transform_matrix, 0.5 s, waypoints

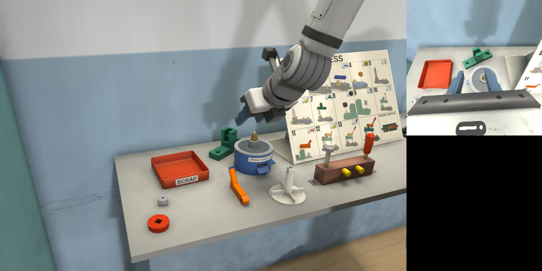R 526 43 145, 63 -36 -69, -51 -86 -1, 46. Camera 229 680 408, 51 -76 -40, -83 -56 0
matrix: 0.589 -0.506 0.630 0.526 -0.353 -0.862 -0.363 0.043 0.727 -0.009 -0.687 0.145; gripper: 0.046

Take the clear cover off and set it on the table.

matrix: 0.574 -0.550 0.607 0.522 -0.375 -0.835 -0.402 0.013 0.728 0.003 -0.685 0.095
